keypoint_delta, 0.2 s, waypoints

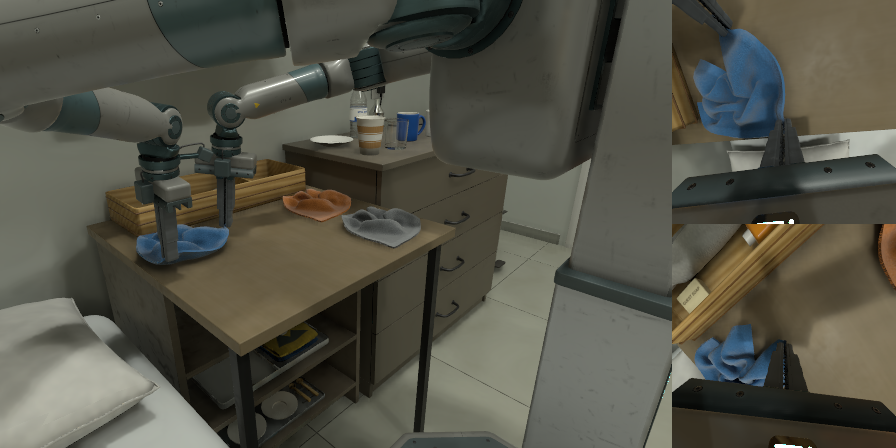R -264 359 934, -11 99 3, 99 11 1, 3. L -334 361 761, -9 99 9, 71 12 -69, 4. Base. Camera 1160, 0 37 93, 100 1 0

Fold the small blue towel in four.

R523473497490497512498500503 L507473498497500503491497509 B500500500
